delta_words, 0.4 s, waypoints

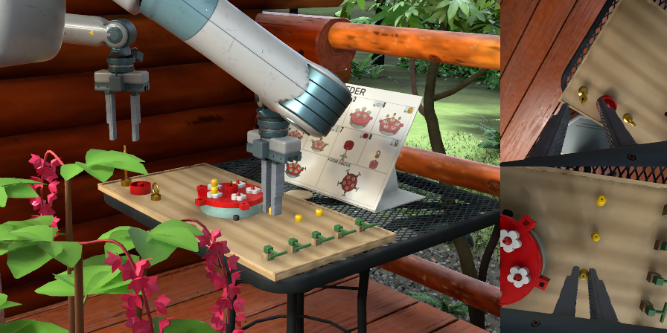R 51 508 1481, 0 100 1, 61 1 -79, 16. L -321 416 1781, 0 100 0, 98 0 -20, 49. Camera 1292, 0 27 96, 100 0 0

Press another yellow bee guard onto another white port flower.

R left 60 up 38 away 59 tipaway 0 close 16 L away 1 tipaway 0
